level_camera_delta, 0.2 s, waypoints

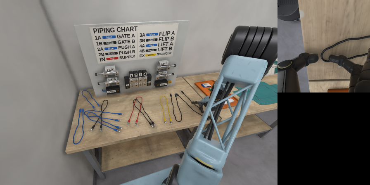R 517 737 608, -1 100 4, -20 -4 98, 27, tips 0 -26 157, 30 125 157, 0 24 160, -30 124 158. Base. Head -16 40. Camera 750, 0 64 77, 100 0 0

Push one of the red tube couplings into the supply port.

R500496500500500500505t500496501i500500500m500504500r500501499 B500500500 E497501
